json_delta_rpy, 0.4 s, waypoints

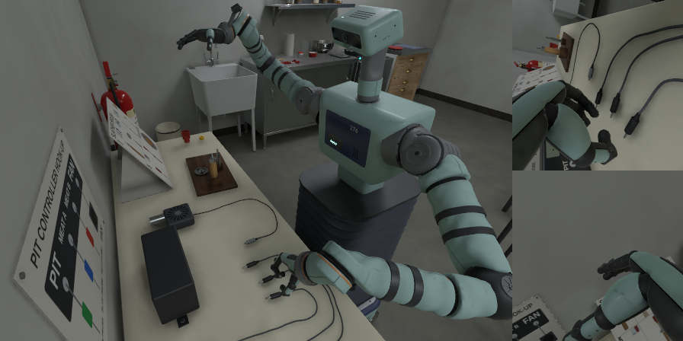R 464 -323 499, 68 65 -34, 70 -71 7, 81, tips 13 -10 103, 18 89 104, 3 90 105. L 484 229 55, 45 -7 -89, 16 99 0, 12, tips 14 -22 91, 14 -57 92, 5 -37 62. Base. Camera 697 530 625, -38 -74 -56, -89 46 0

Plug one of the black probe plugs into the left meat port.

{"right": {"position": {"x": -0.1, "y": -0.1, "z": 0.0}, "rotation": {"roll": 0.1, "pitch": -0.1, "yaw": 0.0}}, "left": {"position": {"x": 3.1, "y": -1.3, "z": -45.7}, "rotation": {"roll": -0.1, "pitch": 0.0, "yaw": -0.2}, "thumb": {"thumb_x": 0.0, "thumb_y": -1.5, "thumb_z": 0.0}, "index": {"index_x": 0.0, "index_y": 1.5, "index_z": 0.0}, "middle": {"middle_x": 0.8, "middle_y": -0.1, "middle_z": -0.3}}, "base": {"forward": 0.1, "left": -0.1, "turn_left": 0.0}}
